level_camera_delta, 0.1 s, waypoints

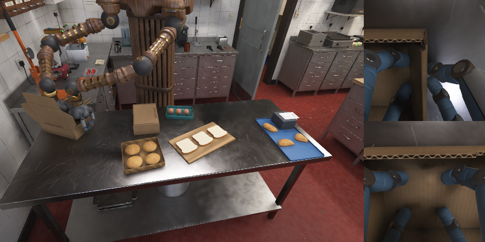R -763 822 1048, 1 100 0, 45 0 -89, 73, tips 0 -47 179, 48 0 179, 0 46 179, -46 1 178. L -594 813 1001, 0 100 0, 89 0 46, 37, tips 0 17 180, 41 -2 179, 3 -40 179, -17 0 180. Base. Camera 1723, 2 59 81, 100 -4 0

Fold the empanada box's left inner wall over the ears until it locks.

R501520502500500501503t500497501i498501501m502500500r496499502 L501503498500500500469t500483491i476502490m497524490r523499486 B500500500
